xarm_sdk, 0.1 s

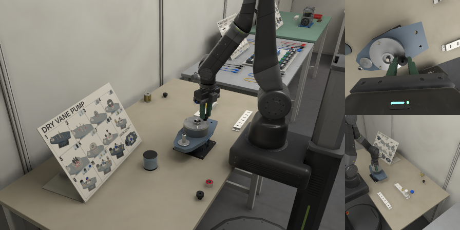R 327 10 149, 0 -1 -100, -34 -94 0, 27. Base. Camera -133 1116 799, 43 -76 -48, -87 -50 1
arm.set_servo_cartesian([326.9, 10.3, 149.0, 179.8, -0.3, -19.6])
arm.set_gripper_position(207)
base.move(0.0, 0.0, 0.0)

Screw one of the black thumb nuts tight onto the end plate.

arm.set_servo_cartesian([326.4, 10.3, 148.9, 180.2, -0.1, -20.4])
arm.set_gripper_position(117)
